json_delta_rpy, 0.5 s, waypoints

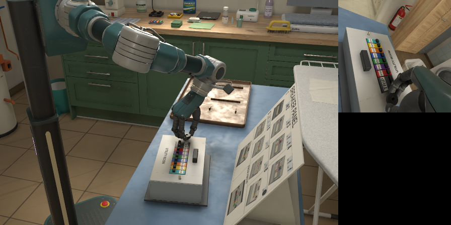R 286 -460 96, 1 0 -100, -99 -13 -1, 17, tips 15 32 124, 24 63 125, 7 64 125, -10 43 55, -22 42 51. Base. Camera -201 -1265 695, 41 78 -48, 88 -47 -1

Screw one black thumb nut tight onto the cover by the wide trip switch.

{"arm": {"position": {"x": -2.7, "y": -1.1, "z": -0.2}, "rotation": {"roll": 0.1, "pitch": 0.2, "yaw": -66.9}, "grip": 0.02, "thumb": {"thumb_x": 3.0, "thumb_y": 25.9, "thumb_z": -10.2}, "index": {"index_x": -2.2, "index_y": -12.0, "index_z": -4.2}, "middle": {"middle_x": -0.6, "middle_y": -13.3, "middle_z": -5.3}, "ring": {"ring_x": -0.1, "ring_y": 0.4, "ring_z": -0.2}, "little": {"little_x": 0.5, "little_y": -0.4, "little_z": 0.5}}}
